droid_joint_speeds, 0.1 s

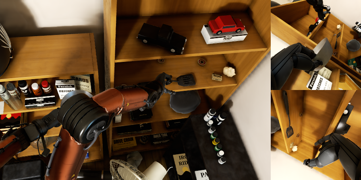R joints 66 3 -33 110 -18 -17 -48, -49 -750 1383, -60 -57 -56, 69 -72 0, 35, tips 13 7 105, 13 72 105, 6 36 63, -9 34 56. L joints -71 57 -15 103 -55 -44 31, 215 -402 1315, -2 -56 -83, 16 82 -55, 0, tips 13 -34 104, 18 -43 106, 3 -43 105, -10 -47 101. Torso joints 401. Camera -170 -172 2214, 23 -48 -85, -82 -57 10

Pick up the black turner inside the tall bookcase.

[-0.09, 0.00, -0.09, 0.01, 0.00, 0.00, 0.01, 0.57, 0.000, 0.000, 0.000, 0.000, 0.000, 0.000, 0.000, 0.000, 0.000, 0.000, 0.000, 0.000, 0.00, 0.00, 0.01, 0.00, 0.00, 0.02, 0.00, 1.00, 0.000, 0.000, 0.000, 0.000, 0.000, 0.000, -0.003, -0.010, 0.010, 0.000, 0.000, 0.000, -0.087]
